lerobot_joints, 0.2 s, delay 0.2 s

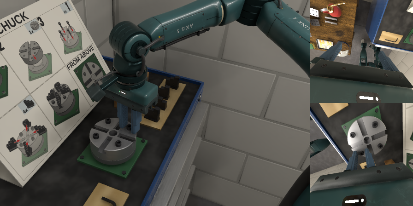R joints 106 41 -106 100 -79 83 155, 469 -182 77, 0 0 -100, 99 -16 0, 22. L joints -32 138 50 92 130 -95 37, 435 259 286, 0 0 -100, 0 -100 0, 110. Torso joints 443. Base. Camera 245 275 552, 27 -73 -63, -92 -38 6
{"right_j1.pos": 105.9, "right_j2.pos": 41.3, "right_j3.pos": -106.3, "right_j4.pos": 99.9, "right_j5.pos": -79.1, "right_j6.pos": 82.6, "right_j7.pos": 155.4, "right_grip.pos": 20, "left_j1.pos": -31.6, "left_j2.pos": 138.0, "left_j3.pos": 50.5, "left_j4.pos": 92.1, "left_j5.pos": 129.6, "left_j6.pos": -94.7, "left_j7.pos": 36.8, "left_grip.pos": 100, "t1.pos": 442.8, "forward.pos": 0.0, "left.pos": 0.0, "turn_left.pos": 0.0}

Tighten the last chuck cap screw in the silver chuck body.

{"right_j1.pos": 104.4, "right_j2.pos": 41.7, "right_j3.pos": -104.2, "right_j4.pos": 99.9, "right_j5.pos": -80.0, "right_j6.pos": 83.9, "right_j7.pos": 104.1, "right_grip.pos": 20, "left_j1.pos": -31.6, "left_j2.pos": 138.0, "left_j3.pos": 50.5, "left_j4.pos": 92.1, "left_j5.pos": 129.6, "left_j6.pos": -94.7, "left_j7.pos": 36.8, "left_grip.pos": 100, "t1.pos": 442.8, "forward.pos": 0.0, "left.pos": 0.0, "turn_left.pos": 0.0}
